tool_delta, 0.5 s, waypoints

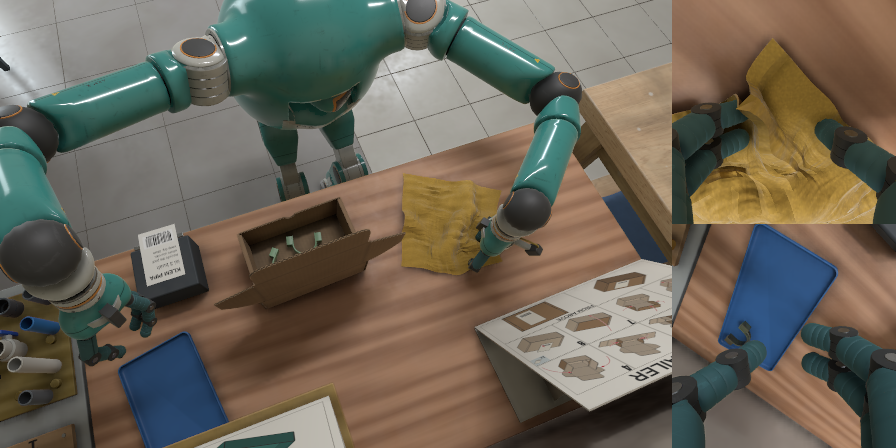R -310 643 59, 0 96 -29, 49 25 84, 24, tips 0 -21 145, 12 20 147, -12 20 147. L 325 850 265, 0 100 1, -52 0 -86, 44, tips 0 30 144, 12 -30 145, -12 -32 145. Base. Camera 1646, 1 93 36, 100 -1 0

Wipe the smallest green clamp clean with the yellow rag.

R467454606507495505499t500500500i500500500m500500500 L502500513499499500503t500503501i500499501m500501501 B500500500
